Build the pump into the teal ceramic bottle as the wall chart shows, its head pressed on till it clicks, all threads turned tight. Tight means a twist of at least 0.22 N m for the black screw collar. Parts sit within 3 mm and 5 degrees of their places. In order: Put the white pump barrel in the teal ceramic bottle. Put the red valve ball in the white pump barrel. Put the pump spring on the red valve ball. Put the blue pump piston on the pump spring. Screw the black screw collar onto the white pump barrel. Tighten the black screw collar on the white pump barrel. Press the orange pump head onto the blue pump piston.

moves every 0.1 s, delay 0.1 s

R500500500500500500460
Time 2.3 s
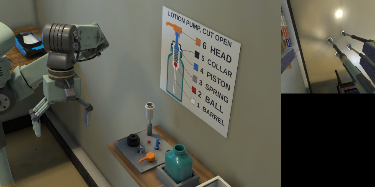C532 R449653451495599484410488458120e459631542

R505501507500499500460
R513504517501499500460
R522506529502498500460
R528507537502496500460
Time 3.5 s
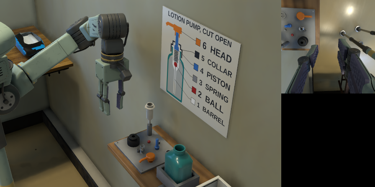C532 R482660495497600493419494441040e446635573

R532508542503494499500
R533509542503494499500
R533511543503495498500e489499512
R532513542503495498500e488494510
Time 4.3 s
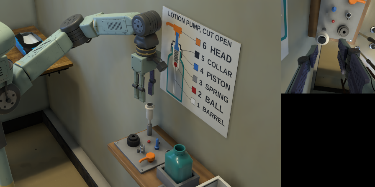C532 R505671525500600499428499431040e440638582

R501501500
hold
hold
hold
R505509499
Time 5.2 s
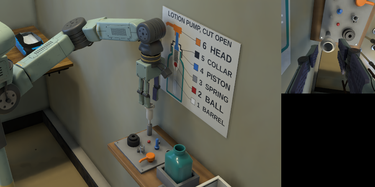C532 R508677525500600500428500431040e442641581

R500503500
hold
hold
R500500500500500500476
hold
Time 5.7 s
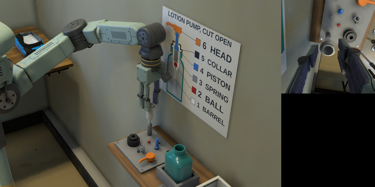C532 R508679525500600500428500431040e442642582

hold
hold
hold
hold
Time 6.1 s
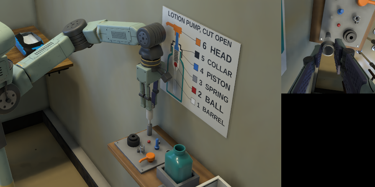C532 R508679525500600500428500431023e442642582

hold
hold
R500495500
R500486500
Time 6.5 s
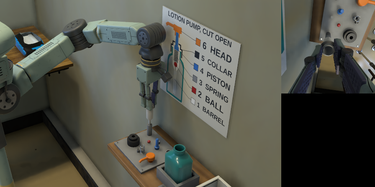C532 R508679525500600500428500431022e442642582

R500476500
R500470500
R501467494500500499500
R502469484500500497500
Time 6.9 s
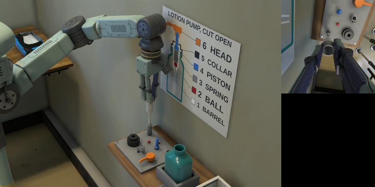C532 R508670525500600500428500431022e442638580

R505473472499500496500
R507475461498500494500
R508476454497500492500
R509478451497500491500
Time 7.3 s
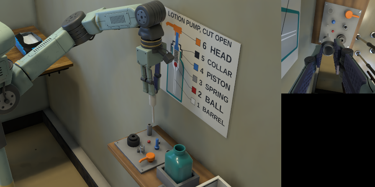C532 R510658514506600498428503431022e444631572

R509481451496500491500
R510483450496500490500
R509486450496500491500e511495473
R509488450497500492500e517505469
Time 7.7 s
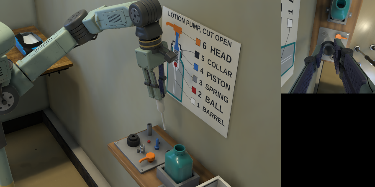C532 R514649493519598493429509431022e449626560

R508494457498500493500e516507473
R506501468498500495500
R503504481
R501503493
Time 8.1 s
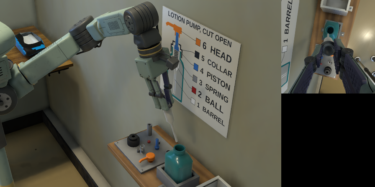C532 R517647474528595490430514430022e455627548

hold
hold
hold
R507507498501500503500
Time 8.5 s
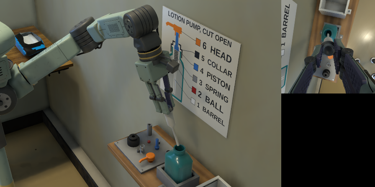C532 R517647472529595490430514430022e455627547

R515514496503500508500
R520519493505500512500
R520519492505500514500
R518521493505500514500
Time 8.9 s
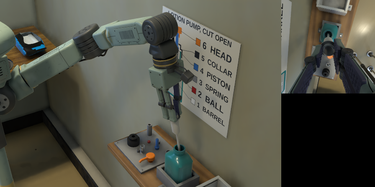C532 R524653470515599494428507431022e459629538

R514523495505500511500
R507524498504500506500
R502524499502500503500
R501524500
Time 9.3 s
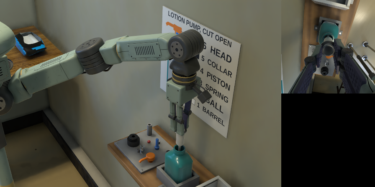C532 R528663469501600500428501431022e463634522

R500523500
R500522500
R500521500
R500517501
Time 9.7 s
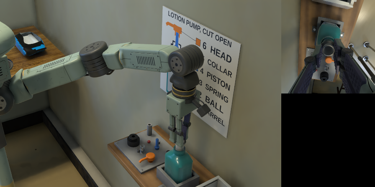C532 R529673468500600500428500431022e465639526

R500513500
R500507500
hold
hold
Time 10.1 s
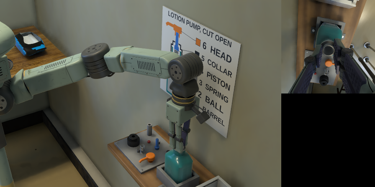C532 R529678469500600500428500431022e466642528

R500500500500500500512
hold
hold
hold
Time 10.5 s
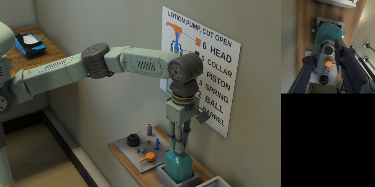C532 R529678469500600500428500431032e466642528

R500499500
R500493500
R499487501
R496482507500498500500
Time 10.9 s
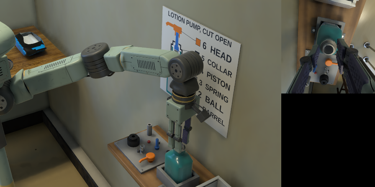C532 R528675469500600500428500431034e465641528

R493482515500496500500
R487492528500493500500
R481506539500491500500
R479517545500489500500
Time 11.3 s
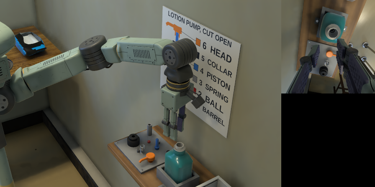C532 R524671477500600500433500426034e463638535

R478523545500488501500
R478527544500487501500
R479529543500487501500e482516549
R480531542500488501500
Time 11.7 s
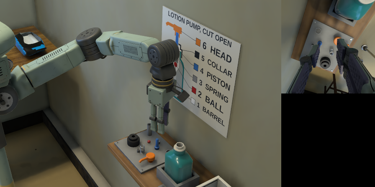C532 R515681496501600500448501415034e457641559

R482533539500489501500
R486530529500492501500
R490525520500494501500
R495515511
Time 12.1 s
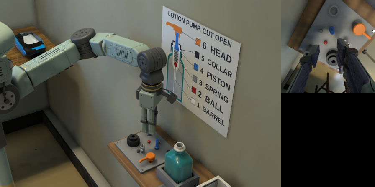C532 R508694511500600500460500408034e449648576

hold
hold
hold
R500509500500500500492
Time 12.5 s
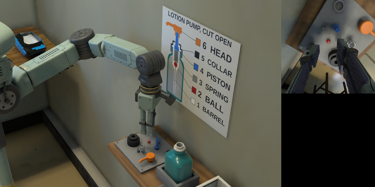C532 R507697513500600500462500408034e447650579

R500519500
R500525500
R500525500
R500521500
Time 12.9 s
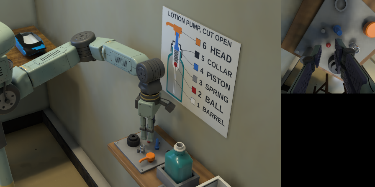C532 R507706513500600500462500408026e448654580

R500514501
R500507500
hold
hold
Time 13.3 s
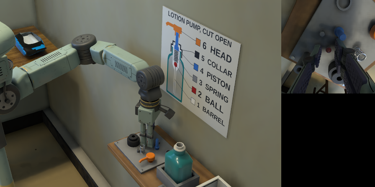C532 R507710513500600500462500408026e448656580

hold
R500500500500500500481
hold
hold
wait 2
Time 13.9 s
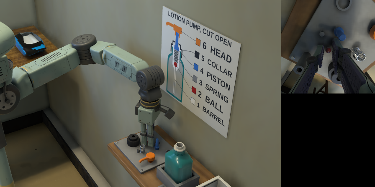C532 R507710513500600500462500408013e448656580

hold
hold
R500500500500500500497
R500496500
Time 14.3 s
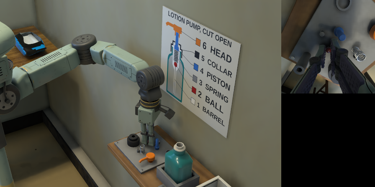C532 R507710513500600500462500408009e448656580

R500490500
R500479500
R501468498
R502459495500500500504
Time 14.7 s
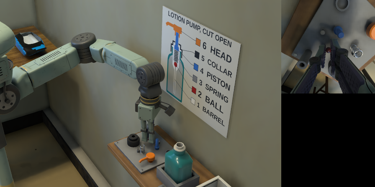C532 R507706513500600500462500407010e447654580

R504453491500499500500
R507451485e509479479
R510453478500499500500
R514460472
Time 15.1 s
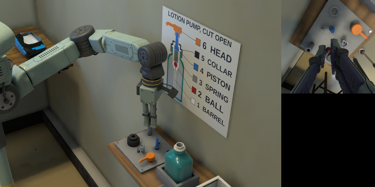C532 R509686509500600500463500407010e449645574

R517465465500499500500
R519473460
R521480456501499499500
R522489455501499499500
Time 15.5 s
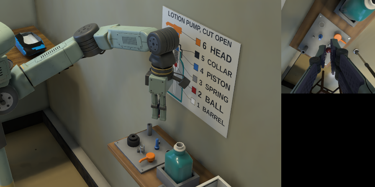C532 R516671494499600500464499407009e457637557

R523496453500499499500
R521505457
R518512463500499499500
R513518475
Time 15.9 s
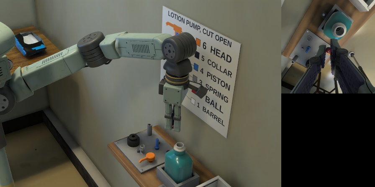C532 R525668475499600500465500406009e463636533

R506520489
R502517498
R501508501
hold
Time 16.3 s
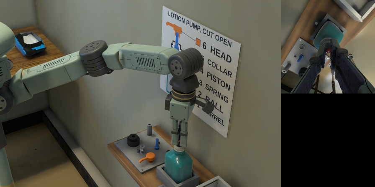C532 R528676469500600500466500406009e465639527

hold
hold
R500500500500500500519
hold
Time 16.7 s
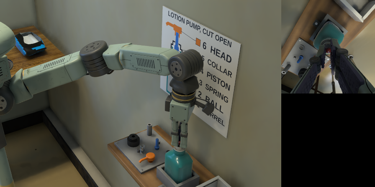C532 R529676469500600500466500406009e465639527

hold
hold
hold
hold
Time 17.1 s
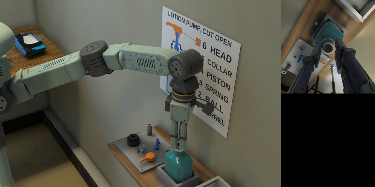C532 R528676469500600500466500406028e465639527

R500497500
R500490500
R497485503500499499500
R493483507500496497500
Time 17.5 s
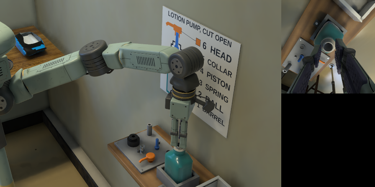C532 R528673469500600500466500406028e464639527

R488489515501492495500
R481500523502489493500
R478510527501488492500
R477515527501487491500
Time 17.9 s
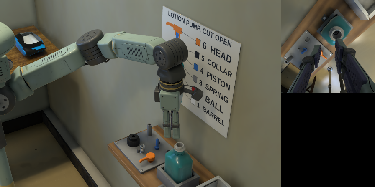C532 R522670476509600503478505402028e461635538

R478518525500486490500
R480520523500486490500e484501539
R481520522500486491500e488509534
R481522522499486491500e491517532
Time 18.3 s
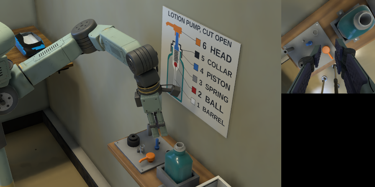C532 R513678487523597506500507400028e454633558

R481524523498486490500e488515532
R480526523498487490500e484510531
R482526520498488491500
R486526517498491493500
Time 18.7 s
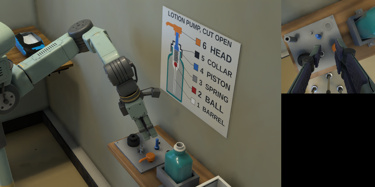C532 R504690497538592510523502403028e447640575

R491519511499494496500
hold
hold
hold
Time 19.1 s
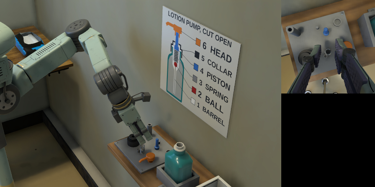C532 R501695500541590512528500404028e445641578

R500500500
R500502500
R500512500
R500523500
R500525500
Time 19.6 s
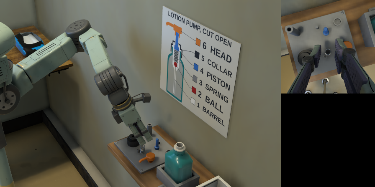C532 R501697500541591512528500404028e445642578

R500519500
R500510500
hold
hold
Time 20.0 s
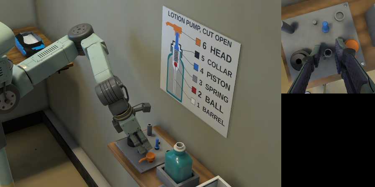C532 R501705500541591512528500404028e446645578

hold
R500500500500500500483
hold
hold
hold
